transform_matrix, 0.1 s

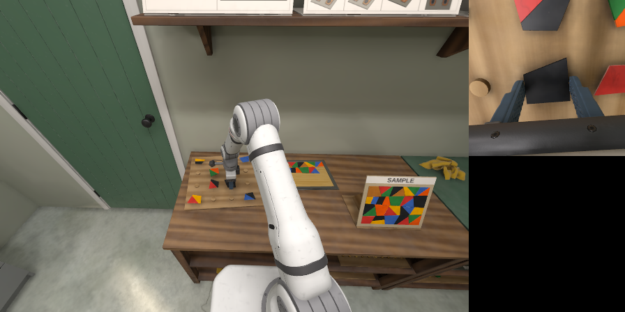R 587 191 808, 0 0 -100, 99 11 0, 54. Base. Camera 6 153 1568, 72 2 -70, 3 -100 0
matrix: -0.111 0.994 -0.002 0.587 0.994 0.111 -0.004 0.191 -0.003 -0.002 -1.000 0.808; gripper: 0.054
base: 0.000 0.000 0.000

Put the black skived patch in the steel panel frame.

matrix: -0.111 0.994 -0.002 0.587 0.994 0.111 -0.003 0.191 -0.003 -0.002 -1.000 0.829; gripper: 0.050
